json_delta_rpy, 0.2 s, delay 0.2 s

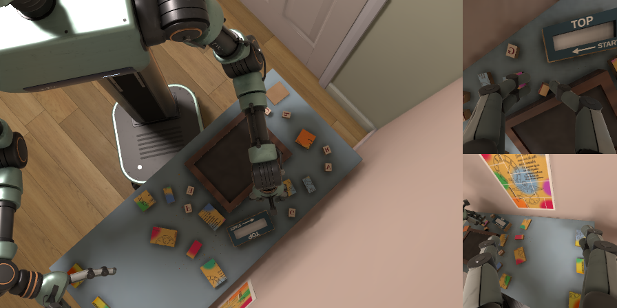R 596 -121 283, 41 68 -61, 74 -64 -22, 126, tips 0 -75 146, 12 74 147, -12 74 147. L 435 381 80, 21 8 -98, -6 -99 -9, 29, tips 0 24 145, 12 -23 147, -12 -22 147. Base. Camera 486 249 1361, -16 3 -99, 21 98 0

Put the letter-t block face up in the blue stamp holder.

{"left": {"position": {"x": -3.5, "y": 0.4, "z": -4.2}, "rotation": {"roll": -0.2, "pitch": 0.9, "yaw": 7.9}}}
